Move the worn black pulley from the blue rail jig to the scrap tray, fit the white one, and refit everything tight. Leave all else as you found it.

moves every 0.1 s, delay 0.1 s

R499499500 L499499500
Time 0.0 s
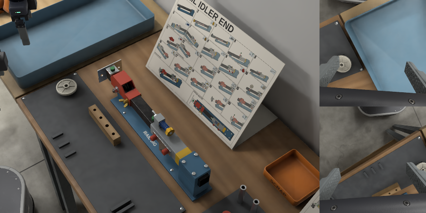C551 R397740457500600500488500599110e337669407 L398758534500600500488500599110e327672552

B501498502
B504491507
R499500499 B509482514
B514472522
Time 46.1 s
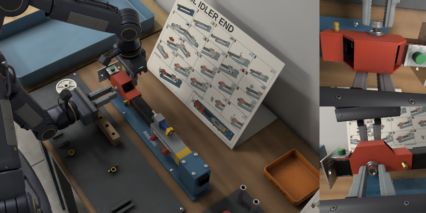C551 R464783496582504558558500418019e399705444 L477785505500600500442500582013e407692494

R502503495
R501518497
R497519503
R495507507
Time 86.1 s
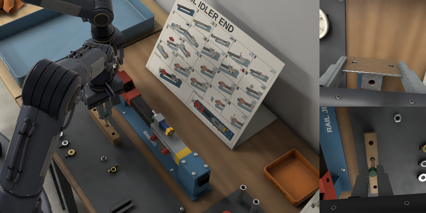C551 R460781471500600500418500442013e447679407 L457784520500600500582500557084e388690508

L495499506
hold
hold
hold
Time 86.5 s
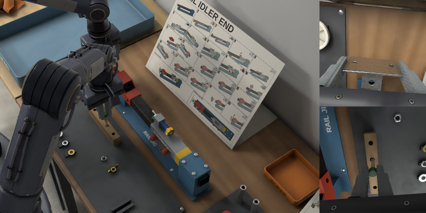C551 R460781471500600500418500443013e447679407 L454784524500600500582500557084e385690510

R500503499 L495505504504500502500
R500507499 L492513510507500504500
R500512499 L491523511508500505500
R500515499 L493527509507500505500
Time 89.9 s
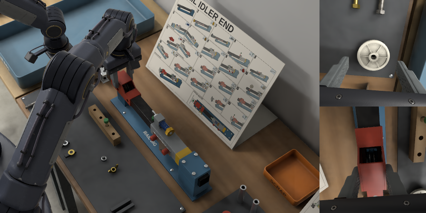C551 R471779500500600500418500442039e451695428 L425788511500600500442500582079e370676495

L499499499
hold
R500495499
R500489499
R499477499
R499468499
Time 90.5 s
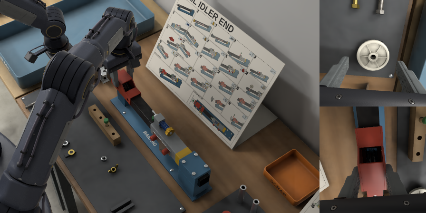C551 R471776500499600500418499442039e451695428 L425788511500600500442500582079e370676495

R499467499
R498474497
R492486490
R484495480
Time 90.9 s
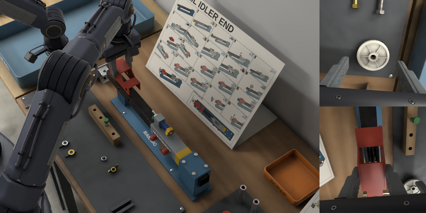C551 R470765500500600500418500442039e450692426 L425788511500600500442500582079e370676495

R473501467
R464502458
R460502454
R462504454
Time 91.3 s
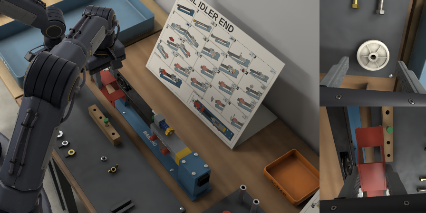C551 R457766484500600501418500442039e444679411 L424788511500600500442500582079e370676495

R464510457499500500500
R470519465
R478535476
R487547487
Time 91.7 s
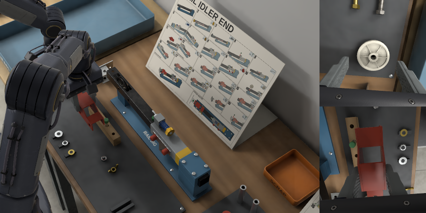C551 R444775470500600500418500442039e441675403 L424788511500600500442500582079e370676495

R494548494e500511524
R497540497
R498526498
R500515498500500500516
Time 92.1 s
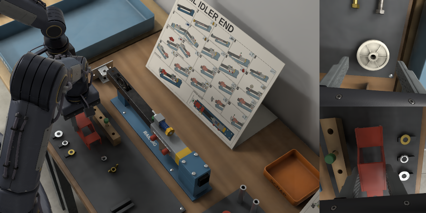C551 R443792468500600500418500442039e441679412 L425788511500600500442500582079e370676495

R500506499
hold
hold
hold
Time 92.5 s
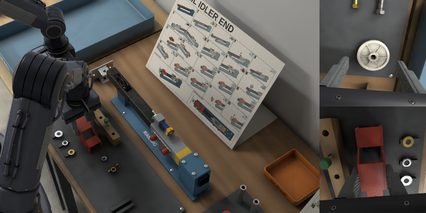C551 R443794468500600500418500443054e441680413 L425788511500600500442500582079e370676495

hold
R500499499
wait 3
R500490499
R500479499
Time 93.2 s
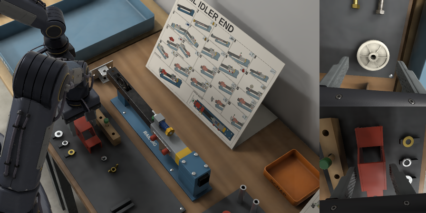C551 R443793468500600499418499442055e441679412 L425788511500600500442500582079e370676495

R503466503
R508459508500500500475
R517456517
R525459525
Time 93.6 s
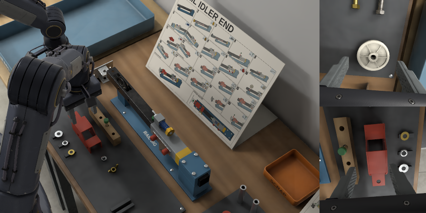C551 R445779471500600500418500442055e441677407 L425788511500600500442500582079e370676495

R530464531500500500500
R532470534
R534480538
R534491540
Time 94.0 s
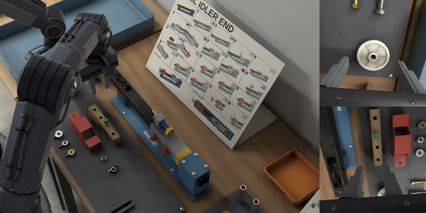C551 R459765486499600500418499442030e445681413 L425788511500600500442500582079e370676495

R533502539
R527510531
R516515518
R507515507
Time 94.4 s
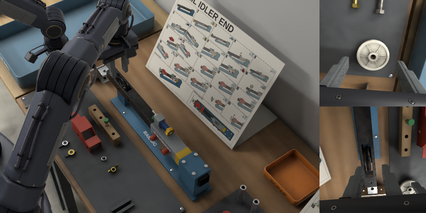C551 R470768500499600499418499442030e450692426 L425789511500600500442500582079e369676495

R502509501
hold
R500500499
hold
R500500498 L500500499
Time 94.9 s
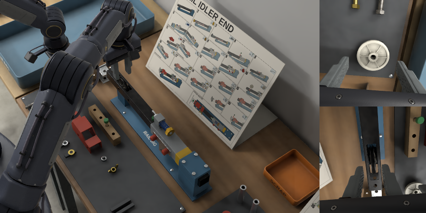C551 R471770500500600500418499443030e450693427 L425788511500600500442500582079e369676495

R499504498 L500505499
R499509499 L500511499
R500515499 L500518500
R500518499 L499522500
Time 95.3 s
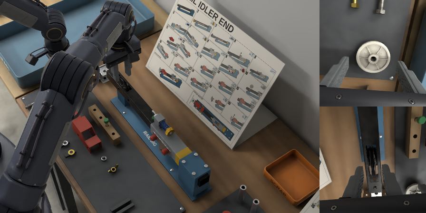C551 R471774500500600500418500443030e451694427 L425793511500600500442500582079e372677497

R500516498 L499519499
R499510498 L500513498
hold
R499501499 L500501499
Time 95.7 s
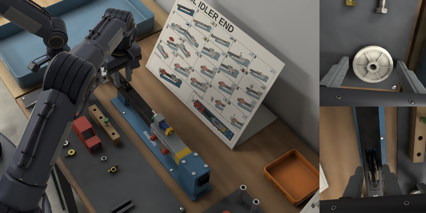C551 R471779500500600500418500443030e451695428 L425799511500600500442500582079e377679499

hold
R500499499500500500470 L500499499500500500460
L500499499500500500460
L500500499500500500460
hold
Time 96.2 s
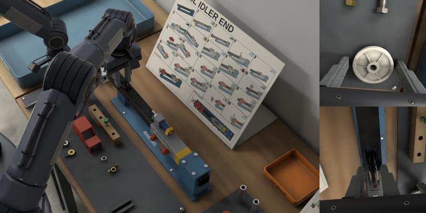C551 R471779500500600500418499443018e451695428 L425799511500600500442500582075e377679499

L499499499500500500460
L499499499500500500490
L500499499500500500490
L500499499500500500490
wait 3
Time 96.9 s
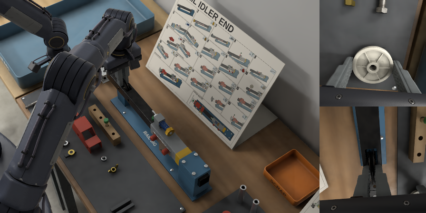C551 R471779500500600500418499443008e451695428 L425799511500600500442500582065e377679499

hold
R500495499 L500495499
R499488499 L500490499
R499476499 L500484498
R500467499 L499480498
R500467499 L498479498
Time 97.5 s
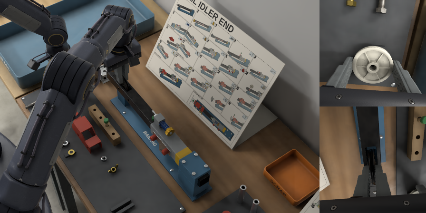C551 R471774500500600499418499443008e451694427 L425796511500600500442500582065e374678498

R500473497 L498481498
R505478490 L497483498
R513479481 L495485498
R522476470501501499500 L494487498
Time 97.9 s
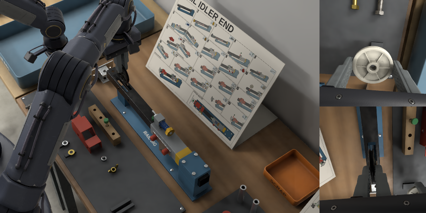C551 R472762498500600500418500443008e451690423 L424787511500600500442500582065e367675494

R531473464501501498500 L495487498
R541479463502504496500 L495486497
R549490466502506493500e506490477 L497485497502500498500
R553497469503507491500e506493481 L504479496506500492500
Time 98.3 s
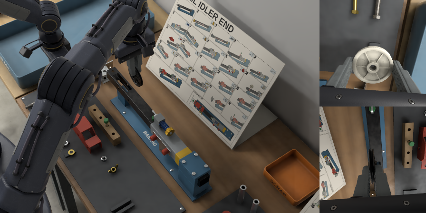C551 R487753484504600502416504446008e454684411 L422782511500600500442500582065e362673492

R554498470504507491500 L512470494512499485500
R556498469504508490500 L522461491520498477500
R555498470504508490500 L529459489525498472500
R545499475503507492500 L530469489524499474500
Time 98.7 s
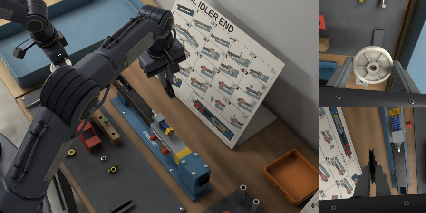C551 R510752473517598506412518455008e457682404 L428769508523595521440497580065e347671483

R537499479503505494500 L528481491522500478500
R531499484502504494500 L526488492520500481500
R531499483502504494500 L526490492520500481500
R531499482502505494500 L528491491521500481500
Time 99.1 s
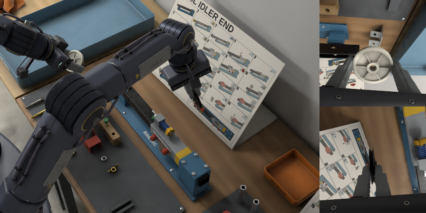C551 R525752465527596508411527463008e460683400 L440761505549573548438490578065e351670483

R531499482503505494500 L530493491522500481500
R532499482503505494500 L532492490523501479500
R538498480503505494500 L535492491525501478500
R545498476503506493500 L539492491526501477500
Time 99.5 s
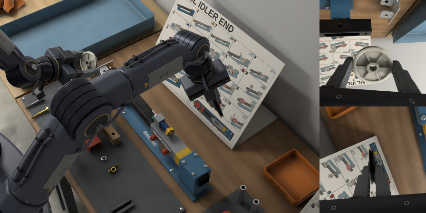C551 R539752457535593509412536470008e464684398 L452759502565539566435483574065e379673483

R550500473503507491500 L540495493522501480500
R551501471503507490500 L536499498515501486500
R549507472503506490500 L528500503509500491500
R543517475503504490500 L520500505505499495500
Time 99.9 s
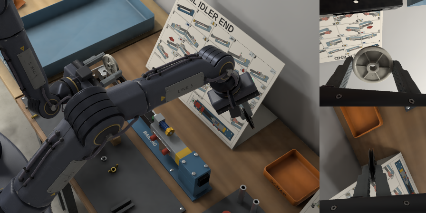C551 R560753447546588510414547480008e470689396 L468758500571504570432479570065e406684480

R537528477503502490500 L511500503
R534533478502500490500 L504500502
R532535479502500490500
R532535481502500490500
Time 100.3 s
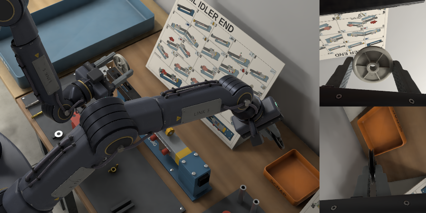C551 R574763438557582511420558484008e475693395 L472758501570500571431479569065e409686480

R527531483502500491500
R521523486501500493500
R511514492
R503505498
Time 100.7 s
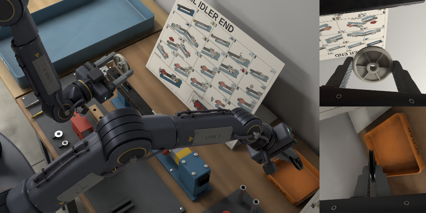C551 R587776431566574513428568486008e482702394 L473758501570500571431479569065e408686480

hold
hold
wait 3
R498498501 L498500501
R498498501500500499500
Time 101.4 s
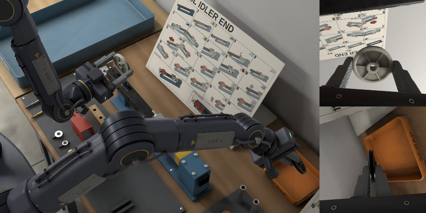C551 R588777431566574513428568486008e482702394 L472758501570500571430479569065e408686480

R498498501
hold
hold
R506500494
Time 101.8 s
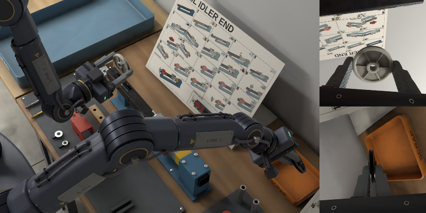C551 R587777431567573513428568486008e482701395 L472758501570500571430479569065e409686480

R513502488
R520508483
R523512484
R519519490
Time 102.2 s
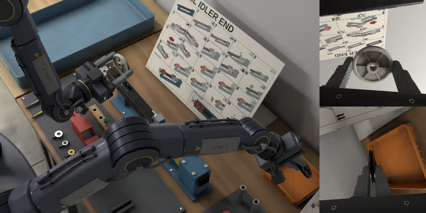C551 R593778427567573513428568486008e486705392 L472758501570500571431479569065e409686480

R512524497
R506523501
R503518501
R501514499
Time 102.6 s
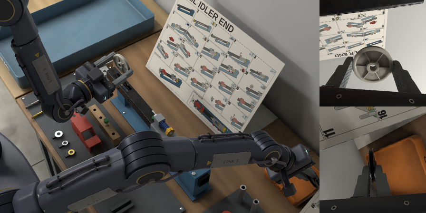C551 R599788425567573513428568486008e492716392 L472758501570500571430479569065e408686480

R501508500500500500514
hold
hold
hold
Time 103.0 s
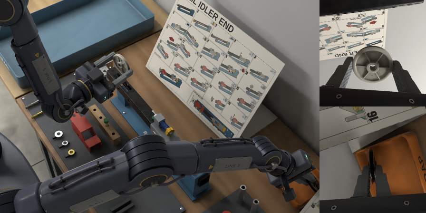C551 R600792425567573513428568486015e493718392 L472758501570500571430479569065e409686480

hold
hold
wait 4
R496495500
R493492499
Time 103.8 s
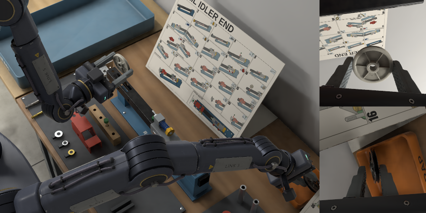C551 R600792425567573513428568486022e492718392 L472758501570500571430479569065e409686480

R490488498
R487487498
R486482498
R485477498
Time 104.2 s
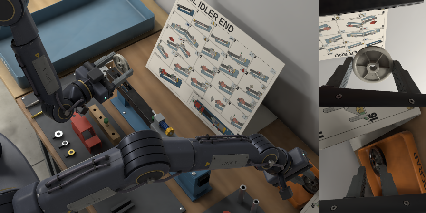C551 R596787424567573513428568486022e489710391 L472758501570500571430479569065e409686480

R485465498
R484454498500499500500
R478448500500497502500
R471454502498495505507
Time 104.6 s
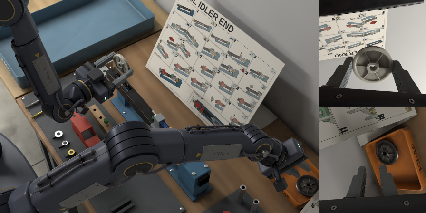C551 R590772423567573514428568485022e482698387 L472758501570500571430479569065e409686480

R460462506496491509500
R449470510495487512500e477474486
R444475511495485513500e477477486
R443476513494485514500
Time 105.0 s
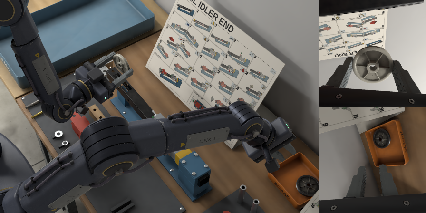C551 R573757425555582518423558472024e472687380 L472758501570500571430479569065e409686480

R443476513494485514500
R442476514494485514500
R444480518495487513500
R447485525495489511500
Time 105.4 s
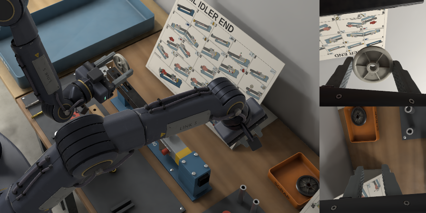C551 R550748430535592520422540452029e464681376 L472758501570500571430479569065e409686480

R451490533495493509500
R452494539495495507500
R453496542495496506500
R453496542496497506500
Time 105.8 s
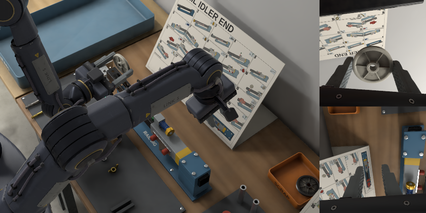C551 R530744444522596516424528442029e460679381 L472758501570500571430479569065e409686480

R453495541496497505500
R454495541496497505500
R454495542496496505500
R455496541496497505500
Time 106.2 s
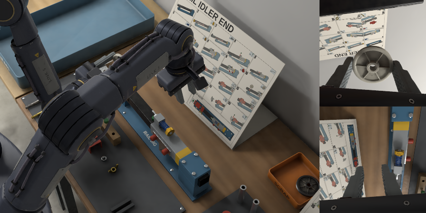C551 R511742461515598511425519437029e458679391 L472758501570500571430479569065e409686480

R454496541496497505500
R453495541496497506500
R454495540496496506500
R454496541496496505500
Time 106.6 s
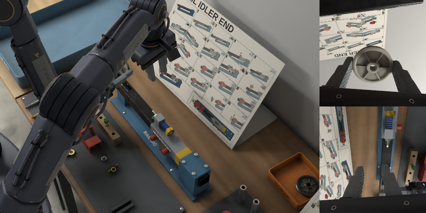C551 R493741478507600506427509433029e456682405 L472758501570500571430479569065e409686480

R457499540496497504500
R460504537497498504500
R468514532498498503500
R478522524
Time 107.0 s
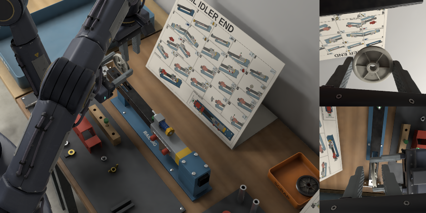C551 R475742494501600500429501429029e452689420 L472758501570500571430479569065e409686480

R488525515
R494523507
R498517501
R500511499500500500471
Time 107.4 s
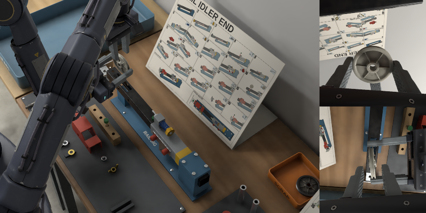C551 R471751500500600500430500429029e451691424 L472758501570500571430479569065e408686480

R500505499
R500502499 L499499499
hold
hold
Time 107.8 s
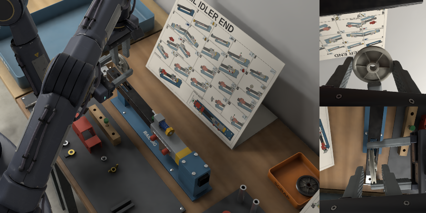C551 R471754500500600500430500429024e452692424 L472758501570500571430479569065e408686480

hold
hold
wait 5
R500500498
hold
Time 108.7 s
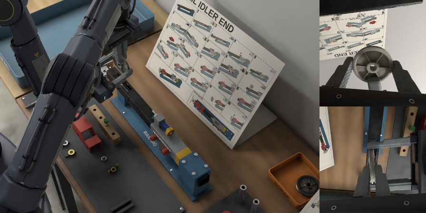C551 R471754500500600500430500429008e452692424 L472758501570500571431479569065e408686480

hold
hold
L499499500500500500519
hold
hold
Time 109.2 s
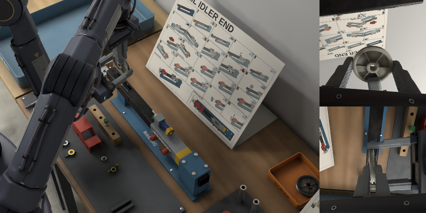C551 R471754500500600500430500429008e452692424 L472758501570500571431479569070e408686480

R499500499
hold
hold
L498499497
L492498492
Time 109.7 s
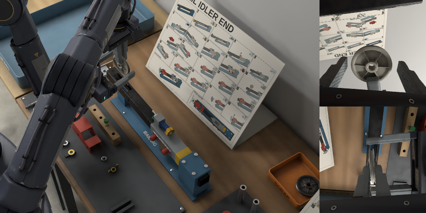C551 R471754500500600500430500429008e452692424 L472758501570500571431479569084e408686480

R499500499501501500500 L483498485499500500500
R499504499501504500500 L469498482494501504500
R499509499500507500500 L459499483489501509500
R498514500500509500500 L454500493483501513500e437471518
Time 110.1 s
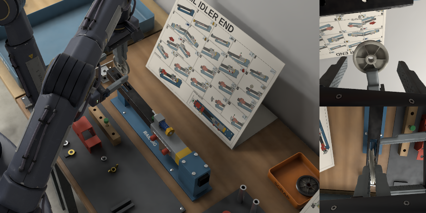C551 R471755500500600500427500431008e452691423 L463758496571507570432480571084e401681479

R498518500500510500500 L452503501479501517500e412470522
R499519500500509500500 L452504506477501519500
R499518499500506500500 L457506505477501520500
R499518499 L461508505478501520500
